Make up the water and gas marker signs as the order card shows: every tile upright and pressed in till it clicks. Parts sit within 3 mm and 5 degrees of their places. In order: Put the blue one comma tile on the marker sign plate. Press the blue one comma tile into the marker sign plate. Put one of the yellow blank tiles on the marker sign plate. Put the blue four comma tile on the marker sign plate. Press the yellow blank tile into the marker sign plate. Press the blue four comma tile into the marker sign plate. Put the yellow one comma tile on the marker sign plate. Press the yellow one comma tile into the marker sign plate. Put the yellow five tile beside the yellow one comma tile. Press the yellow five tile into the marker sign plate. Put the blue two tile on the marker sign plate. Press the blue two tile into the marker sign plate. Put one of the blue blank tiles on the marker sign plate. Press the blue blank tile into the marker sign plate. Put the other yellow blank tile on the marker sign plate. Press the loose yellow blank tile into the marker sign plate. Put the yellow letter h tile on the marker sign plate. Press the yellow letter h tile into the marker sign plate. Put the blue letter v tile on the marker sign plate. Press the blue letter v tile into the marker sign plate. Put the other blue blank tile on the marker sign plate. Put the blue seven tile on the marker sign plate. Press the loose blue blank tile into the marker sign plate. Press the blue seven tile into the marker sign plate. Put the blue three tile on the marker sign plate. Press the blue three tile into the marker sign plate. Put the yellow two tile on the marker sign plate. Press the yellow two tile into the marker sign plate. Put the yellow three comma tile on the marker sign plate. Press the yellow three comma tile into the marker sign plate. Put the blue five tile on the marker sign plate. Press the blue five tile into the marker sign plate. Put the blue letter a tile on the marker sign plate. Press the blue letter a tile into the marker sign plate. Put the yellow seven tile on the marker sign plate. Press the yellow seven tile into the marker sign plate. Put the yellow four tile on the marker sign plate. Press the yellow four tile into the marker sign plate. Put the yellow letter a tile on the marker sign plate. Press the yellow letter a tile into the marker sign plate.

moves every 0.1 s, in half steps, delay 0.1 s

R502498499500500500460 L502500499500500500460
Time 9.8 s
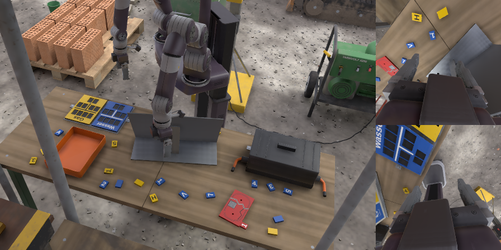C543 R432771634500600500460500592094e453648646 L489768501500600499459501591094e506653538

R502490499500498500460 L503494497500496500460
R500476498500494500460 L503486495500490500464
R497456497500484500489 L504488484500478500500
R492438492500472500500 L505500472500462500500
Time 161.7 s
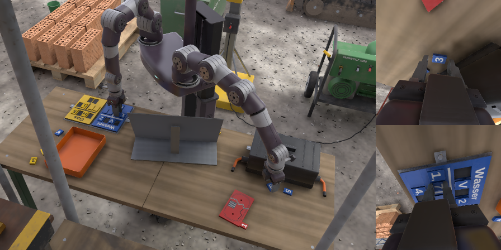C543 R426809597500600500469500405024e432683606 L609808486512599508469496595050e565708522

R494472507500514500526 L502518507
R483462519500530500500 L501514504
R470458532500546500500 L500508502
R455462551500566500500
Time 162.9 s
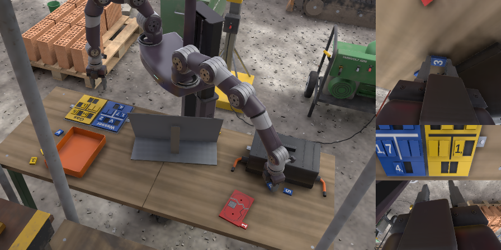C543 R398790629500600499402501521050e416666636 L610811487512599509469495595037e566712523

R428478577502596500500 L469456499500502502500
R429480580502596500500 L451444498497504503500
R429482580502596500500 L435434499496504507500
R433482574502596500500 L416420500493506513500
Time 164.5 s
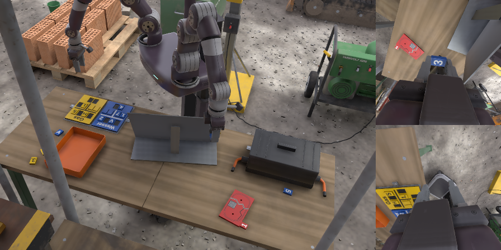C543 R369785662500600501520499598050e405669662 L538746500501600500490501599037e524643547

L401438577501510502500
Re502500500 L400450583503510503500e463462594
L397464586503508503500
L396484588503508503500
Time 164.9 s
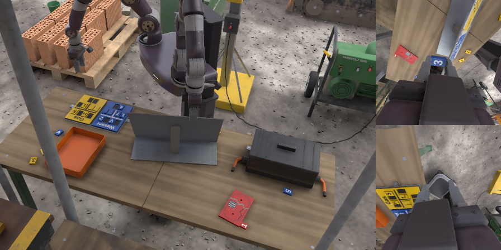C543 R369785663500600500520499598050e405669662 L517734516501600499497501600037e514635568

L396502590501510502500
L399516587501510502500
L399532585503510505500
L401546579503508505500
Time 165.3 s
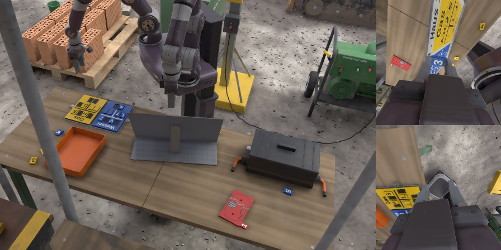C543 R369785663500600500519500598050e405669662 L495736534502600499503501600037e513633584

L400554575503508503500
L403562571503510503500
L403568569501510504500
L404572567501508504500
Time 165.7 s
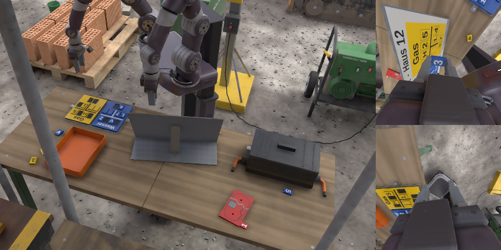C543 R369785663500600500519499598050e405669662 L474748550502600499510500599037e508634577

L404576565501508502500
L405580561503510503500
L405582559503510505500
L406582558501508504500
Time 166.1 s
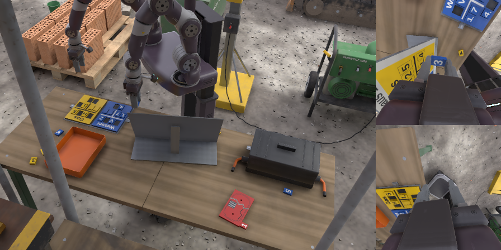C543 R369785663500600500519499598050e405669662 L454765564502600500517500599037e484642572

L404584557501508504500
L404586555501510502500
L405586551501510502500
L411584544501508502500
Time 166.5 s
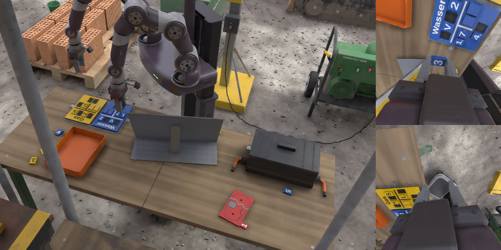C543 R369785663500600500519499598050e405669662 L434783576502600499524500597037e461658577

L420578540501508504500
L435568532501508504500
L449558525501508502500
L463546516
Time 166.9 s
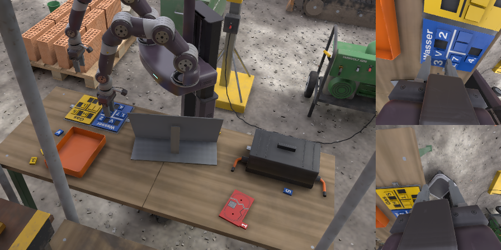C543 R369785663500600500519500598050e405669662 L418799584501600500529500596037e447675583

L477534511501502502500
L488520505
L496510501
L500504500
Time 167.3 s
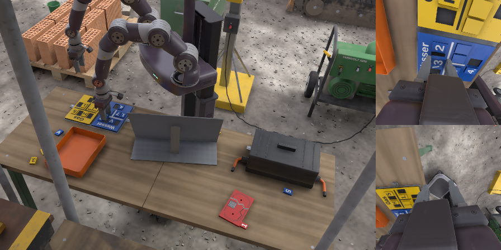C543 R369785663500600500519500598050e405669662 L414805586500600500531500595037e443683584

hold
hold
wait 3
R507496498 L505498497
hold
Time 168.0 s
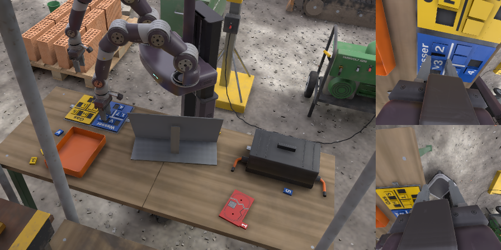C543 R369785663500600500519500598050e405669662 L414806586500600500531500595037e443684584

hold
hold
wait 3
L504506499
L505514497
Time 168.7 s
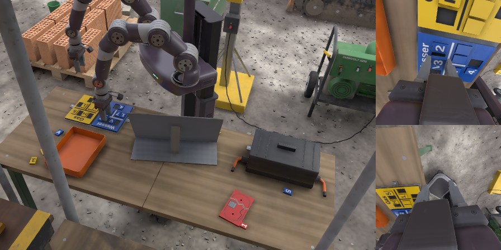C543 R370785662501600500519500598050e406669662 L414806586500600500531500595037e443684584

L505516497
L502516499
L502514500
L502510500498500500510
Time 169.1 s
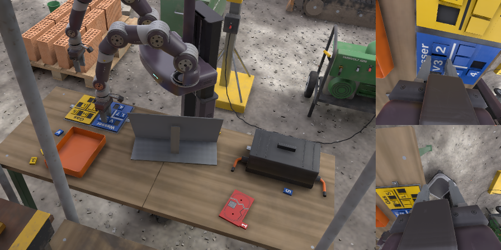C543 R370785662500600500519500598050e406669662 L414809586500600500531500595037e442687584

L502504499498500500508
hold
L500490500
L500482500
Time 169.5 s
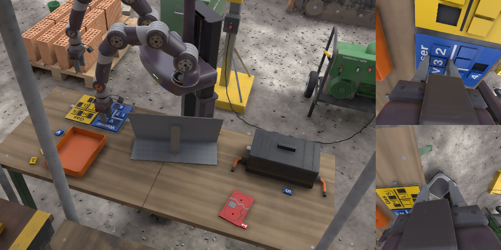C543 R370785662500600500519500598050e406669662 L414811586500600500531500595045e441688584

hold
hold
hold
L502498500502500500479
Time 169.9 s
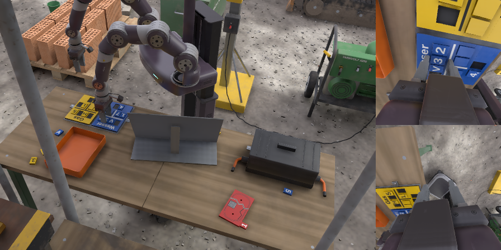C543 R370785662500600500519500598050e406669662 L414809586500600500531500595045e442687584

hold
hold
hold
L502504499
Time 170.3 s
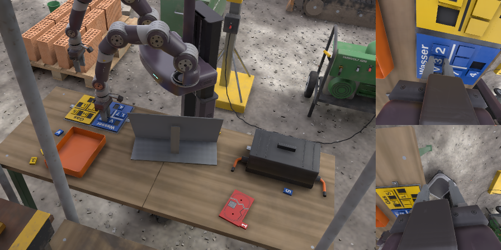C543 R370785662501600500519500598050e406669662 L414809586500600500531500595024e442687584

L502512499
L502518499
L502522499
L502526499
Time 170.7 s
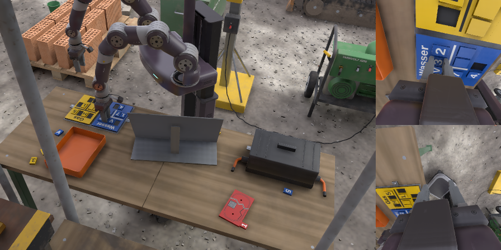C543 R370785662500600500519500598050e406669662 L414810586500600500531500595024e441688584

L502526499
L502526499500500500500
hold
hold
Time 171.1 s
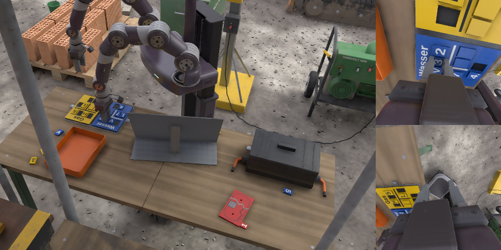C543 R370785663500600500519500598050e405669662 L414810586500600500531500595024e441688584

L502512499
L503498497
L504482493
L506464485500498500526
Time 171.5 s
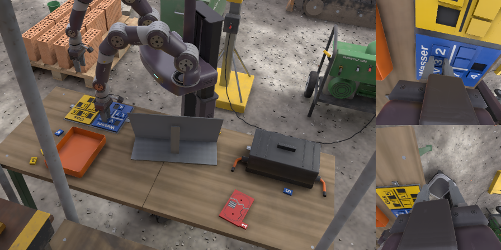C543 R370785663501600500519500598050e405669662 L414810586500600500531500595024e442688584

L511446470500494500500
L516434452500490500500
L519426430500486500500
L521420413500484500500
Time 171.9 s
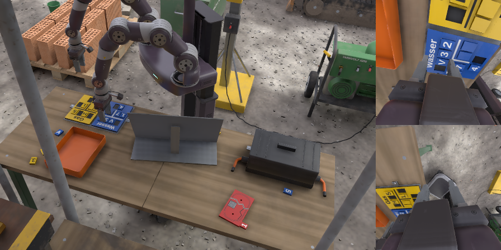C543 R370785662500600500519500598050e406669662 L415800580500600500527500596050e445679580

L526418401500484500500
L530420394499484498500
L531424390499482498500
L535428387499482498500
